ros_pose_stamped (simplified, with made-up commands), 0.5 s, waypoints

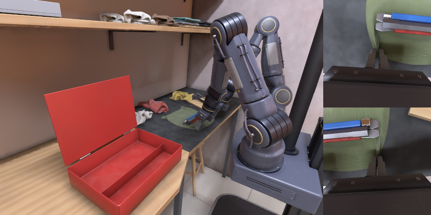R 345 -157 16, 34 -4 -94, -10 -100 0, 2. L 363 22 16, 34 -3 -94, -9 -100 0, 8. Base. Camera 57 845 471, 51 -77 -38, -83 -56 2
right_pose: {position: {x: 0.3452, y: -0.1568, z: 0.0159}, orientation: {x: 0.983, y: -0.048, z: 0.175, w: 0.009}}
right_gripper: {position: 0.0023}
left_pose: {position: {x: 0.3632, y: 0.0224, z: 0.0159}, orientation: {x: 0.984, y: -0.046, z: 0.173, w: 0.008}}
left_gripper: {position: 0.0077}
base: {forward: 0.0000, left: 0.0000, turn_left: 0.000}

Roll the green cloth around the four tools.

right_pose: {position: {x: 0.3514, y: -0.1591, z: 0.0280}, orientation: {x: 0.993, y: -0.048, z: 0.109, w: 0.007}}
right_gripper: {position: 0.0037}
left_pose: {position: {x: 0.3685, y: 0.0232, z: 0.0279}, orientation: {x: 0.993, y: -0.047, z: 0.109, w: 0.005}}
left_gripper: {position: 0.0066}
base: {forward: 0.0000, left: -0.0002, turn_left: 0.000}
